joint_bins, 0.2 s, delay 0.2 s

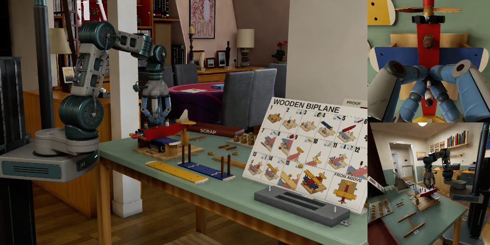R joints 26 -90 10 101 0 69 -37, 375 251 147, 1 1 -100, -17 99 1, 10, tips 0 -14 157, 15 0 157, 0 15 156, -14 0 157. Torso joints 553. Base. Camera 850 -1364 470, -21 96 -20, 98 22 0

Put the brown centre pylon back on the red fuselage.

128 128 129 130 128 126 128 0 128 128 128 128 128 128 129 129 129 128 128 127 128 128 128 128
